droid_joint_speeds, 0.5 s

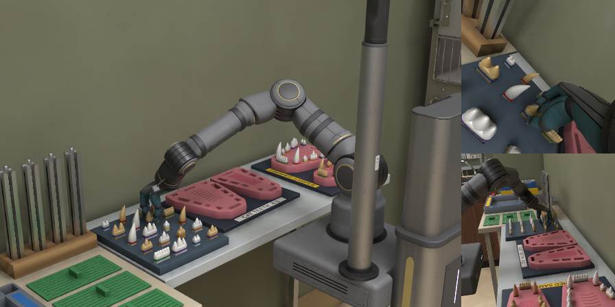R joints 2 55 65 96 -95 64 95, 474 319 837, 0 0 -100, 100 1 0, 11, tips 13 27 105, 18 51 106, 3 51 106. Torso joints 470. Base. Camera -822 1307 1605, 67 -66 -34, -70 -71 0

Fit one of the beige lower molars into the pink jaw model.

[0.71, -0.25, 0.44, 0.27, 0.27, -0.27, -0.72, 1.00, -0.001, -0.002, 0.000, 0.000, -0.002, -0.003, 0.000, 0.000, 0.000, -0.001, 0.000, 0.000, 0.000]
